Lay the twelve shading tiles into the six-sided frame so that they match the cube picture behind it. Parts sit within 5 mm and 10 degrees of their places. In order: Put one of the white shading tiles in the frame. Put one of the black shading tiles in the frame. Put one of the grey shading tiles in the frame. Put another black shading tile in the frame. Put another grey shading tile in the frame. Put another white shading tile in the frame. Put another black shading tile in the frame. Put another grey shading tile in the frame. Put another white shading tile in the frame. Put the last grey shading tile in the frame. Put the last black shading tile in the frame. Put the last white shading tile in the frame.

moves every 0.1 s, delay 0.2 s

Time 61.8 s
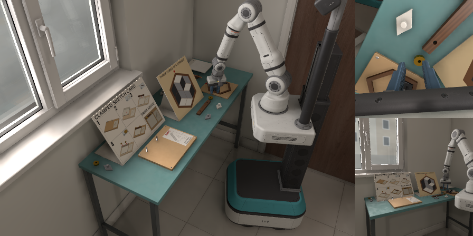C539 R553792670496598517404501472030e586649641

R485501447489466493500
R486501447491468493500
R488502453493474494500
R490503460495481495500
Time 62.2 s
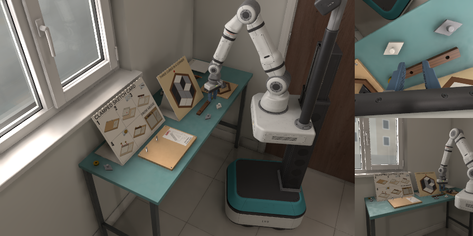C539 R547793648500600501430501429030e581649632

R492505471497488496500
R494505482498493498500
R498503491
R500501497499499500500
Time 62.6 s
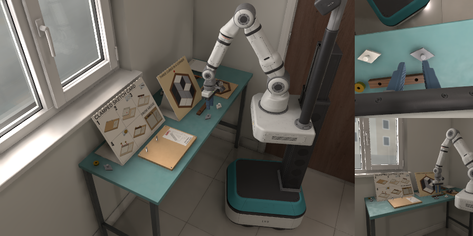C539 R544794634507600497449501414030e577651627

hold
hold
R499506500
R498513499
